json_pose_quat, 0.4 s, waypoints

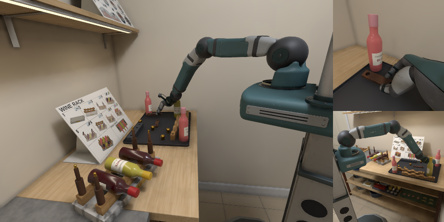R 795 -113 40, 45 38 -81, 65 -76 0, 10, tips 15 29 124, 16 63 126, 6 44 65. Base. Camera -11 713 462, 62 -71 -34, -77 -64 -4
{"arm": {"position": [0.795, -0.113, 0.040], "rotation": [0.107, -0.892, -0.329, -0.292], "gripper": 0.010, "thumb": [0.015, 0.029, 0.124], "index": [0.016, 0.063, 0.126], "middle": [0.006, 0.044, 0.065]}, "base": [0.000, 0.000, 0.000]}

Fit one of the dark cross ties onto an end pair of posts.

{"arm": {"position": [0.807, -0.121, 0.044], "rotation": [0.104, -0.893, -0.329, -0.288], "gripper": 0.000, "thumb": [0.016, 0.035, 0.123], "index": [0.016, 0.058, 0.124]}}
